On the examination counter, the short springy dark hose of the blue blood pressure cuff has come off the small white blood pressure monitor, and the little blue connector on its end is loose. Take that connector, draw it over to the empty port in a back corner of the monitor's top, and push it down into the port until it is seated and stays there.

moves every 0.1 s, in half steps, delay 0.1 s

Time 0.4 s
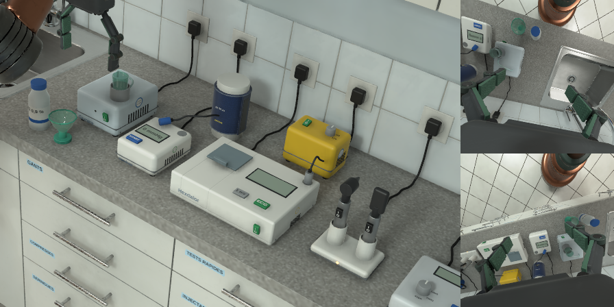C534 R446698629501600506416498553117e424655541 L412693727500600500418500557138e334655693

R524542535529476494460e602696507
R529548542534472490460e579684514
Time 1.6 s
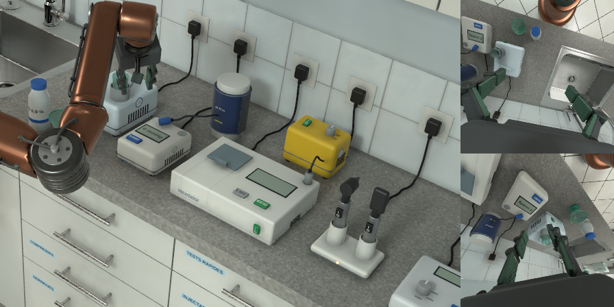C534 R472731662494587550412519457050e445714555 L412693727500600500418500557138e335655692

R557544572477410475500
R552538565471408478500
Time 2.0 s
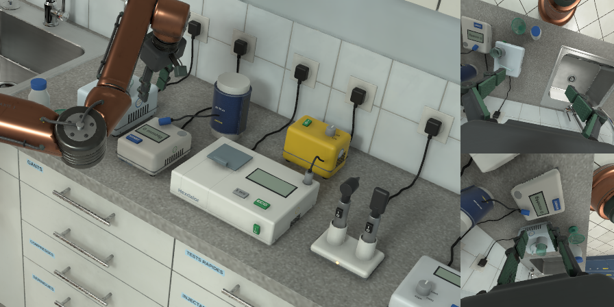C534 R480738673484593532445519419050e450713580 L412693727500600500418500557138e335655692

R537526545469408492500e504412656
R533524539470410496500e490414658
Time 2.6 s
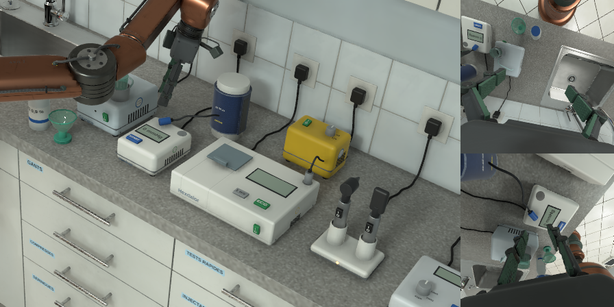C534 R487746682473596497512500401050e447697616 L412693727500600500418500557138e335656691

R515518506498450502500
R509516505500460500500
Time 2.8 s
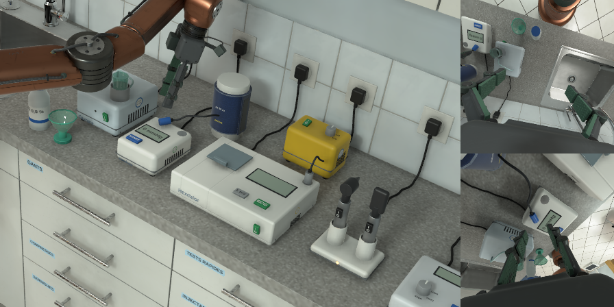C534 R488748683473596492527500404050e445696623 L412693727500600500418500557138e335655692

R506510503500472500500
R504508502500482500500
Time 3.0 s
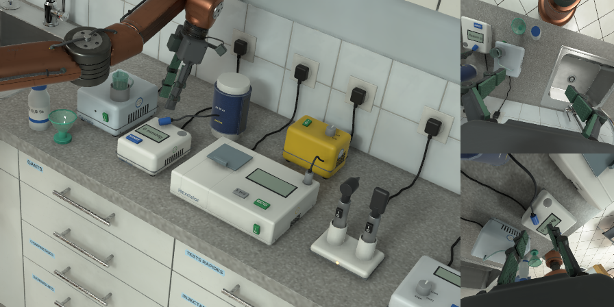C534 R489749683474596490535500406050e444696626 L412693727500600500418500557138e335655692

R502504500500490500500
hold
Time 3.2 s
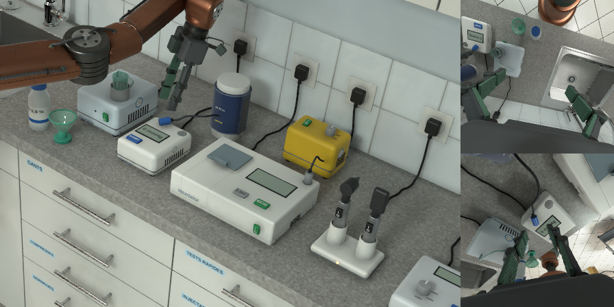C534 R489749683474596489539500408050e443696627 L412693727500600500418500557138e335655692

hold
hold
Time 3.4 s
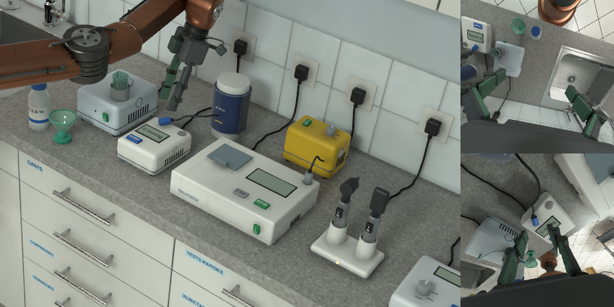C534 R489750683474596489539500408051e443696628 L412693727500600500418500557138e335655692

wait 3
R498498500
R498500500
R498512502
R498530504500500500488
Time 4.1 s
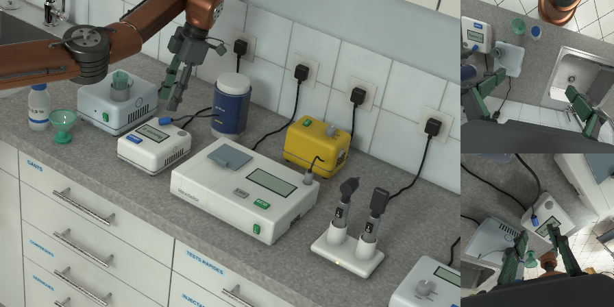C534 R489750683474596489539500408050e443696627 L412693727500600500418500557138e335655692

R498548504500500502500
R498560504500502502500
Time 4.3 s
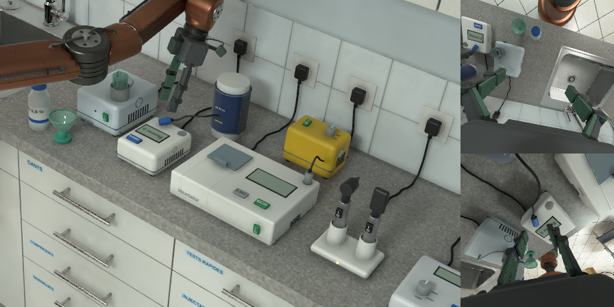C534 R489752683474596489539500408049e443698628 L412693727500600500418500557138e335655692

R498562502
R500556502
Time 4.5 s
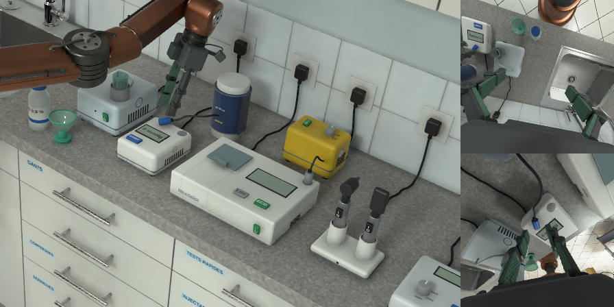C534 R489757684473596489539500408038e443700628 L412693727500600500418500557138e335655692

R500544500
R500530500500500500500
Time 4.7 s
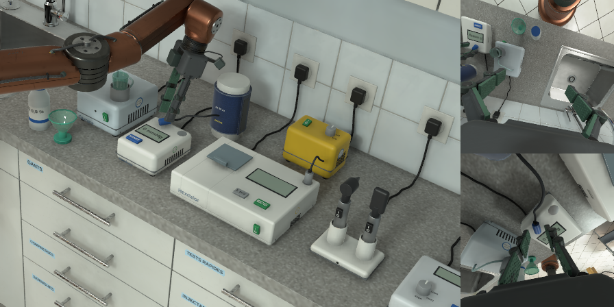C534 R489761684473596489539500408039e443702628 L412693727500600500418500557138e335655692

R500518500
hold
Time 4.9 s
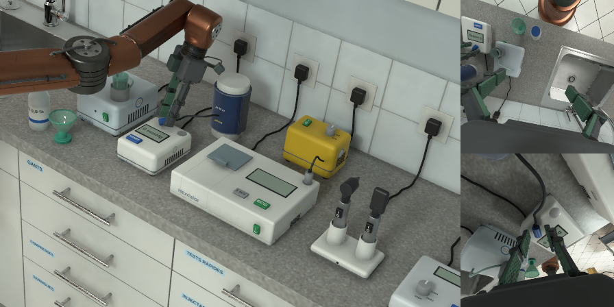C534 R489764684473596489539500408038e442703629 L412693727500600500418500557138e335655692

R498502500
R498500500500500500462
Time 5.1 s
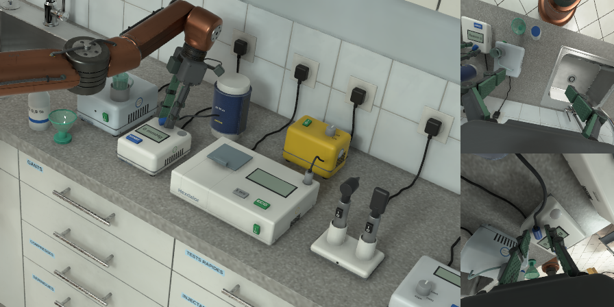C534 R489764684473596489539500408038e442703629 L412693727500600500418500557138e335655692

hold
hold
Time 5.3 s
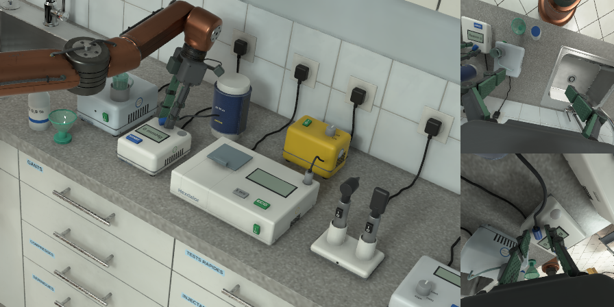C534 R489764684473596489539500408037e442703628 L412693727500600500418500557138e335655692

hold
R500500500
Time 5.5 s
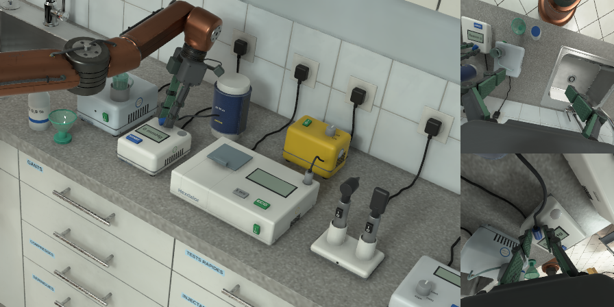C534 R489765684473596489539500408022e442703628 L412693727500600500418500557138e335655692

hold
hold
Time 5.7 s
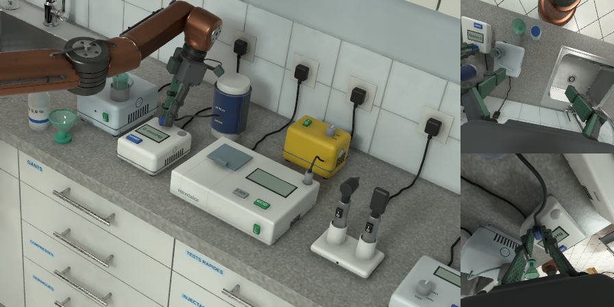C534 R489765684473596489539500408019e442703629 L412693727500600500418500557138e335655692

hold
hold
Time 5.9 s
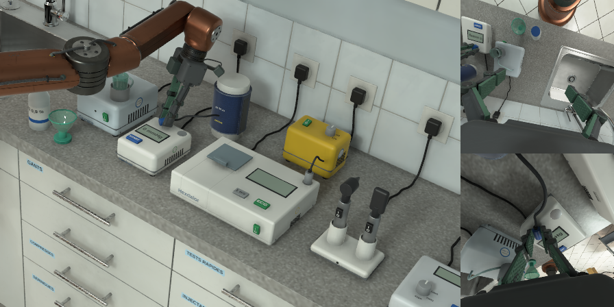C534 R489765684473596489539500408019e442703629 L412693727500600500418500557138e335655692

hold
R498498500502498496500
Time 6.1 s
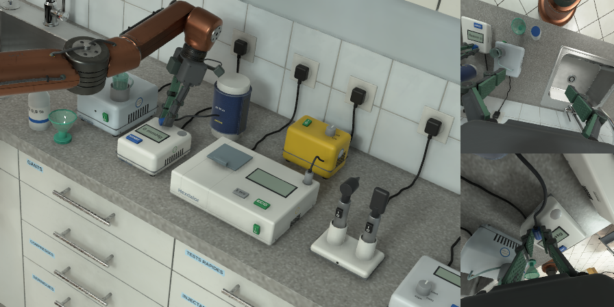C534 R489765684473596489539500408019e442703629 L412693727500600500418500557138e335655692

R498496500505498493500
R498492498510496487500
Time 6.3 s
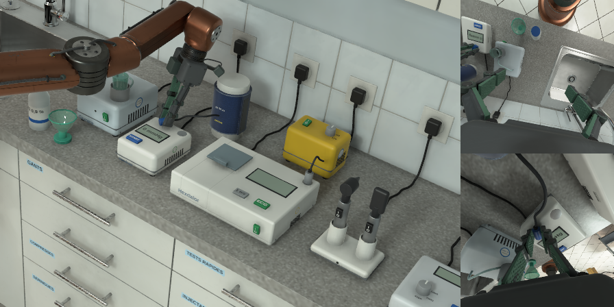C534 R489765684474596489539500408019e443704626 L412693727500600500418500557138e335655692

R499488496514494484500e534494410
R499484494521492476500e537494384
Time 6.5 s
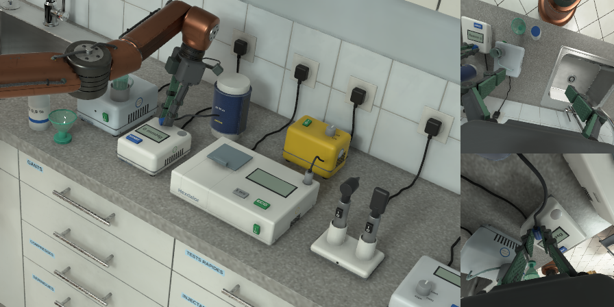C534 R489764684477597491540501408019e446704620 L412693727500600500418500557138e335656692

R499482492526488471500
R500482488528486467500
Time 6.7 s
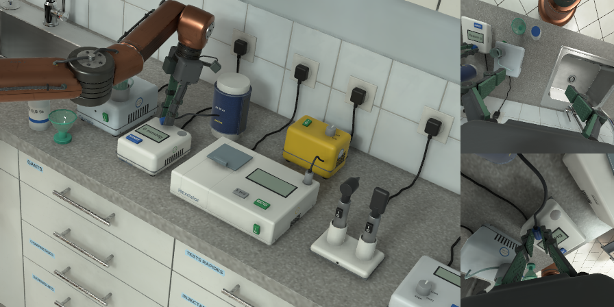C534 R489763684484599496542503409019e449703610 L412693727500600500418500557138e335656692

R502482486531486464500
R504482486533486462500
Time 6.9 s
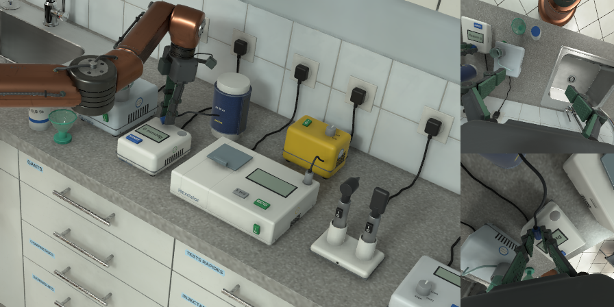C534 R489762683493600503546505411019e451703600 L412693727500600500418500557138e335656692

R506484485533486462500
R508486483533484462500
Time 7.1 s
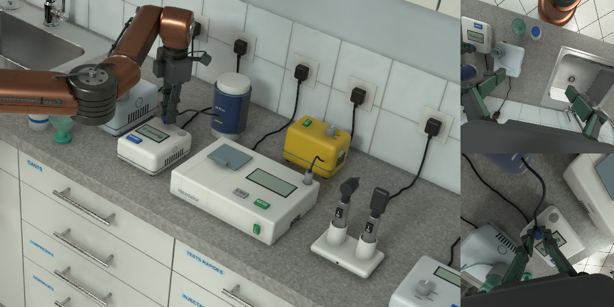C534 R490761682504599511550508414019e451703590 L412693727500600500418500557138e335656692

R510490481533484462500
R510492481533484462500
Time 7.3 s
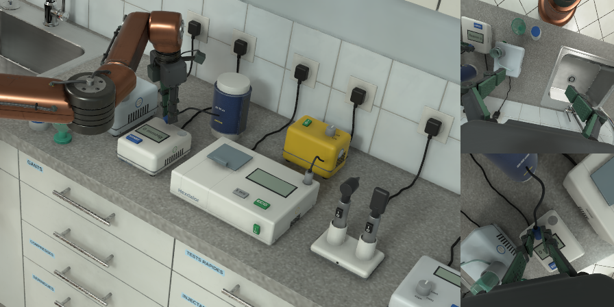C534 R491760680513597520554510417019e451702580 L412693727500600500418500557138e335656692

R512494481533484462500
R512494481533484462500
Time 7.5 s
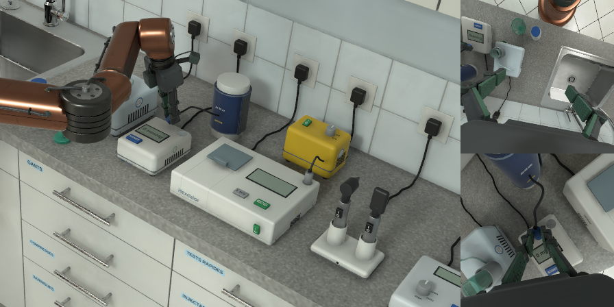C534 R492759679522593529559511420019e450701572 L412693727500600500418500557138e335656692

R512496481531486460500
R512498481531486460500
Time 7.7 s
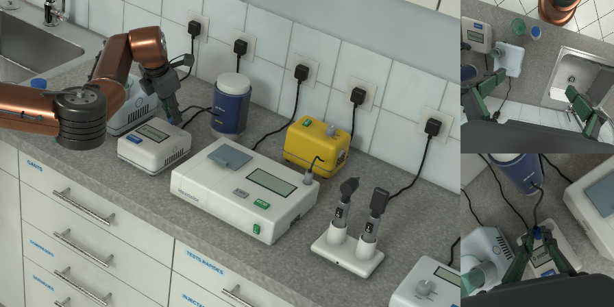C534 R493759677530587538563511423019e448699564 L412693727500600500418500557138e335656692

R512500481531484460500
R510500483533484462500
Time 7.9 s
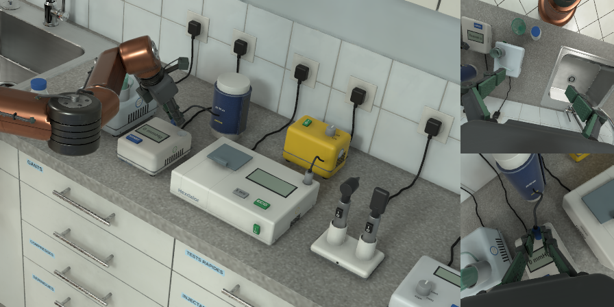C534 R495759676538580546567510426019e446698557 L412693727500600500418500557138e335656692

R510502483531484462500
R506504487531486464500
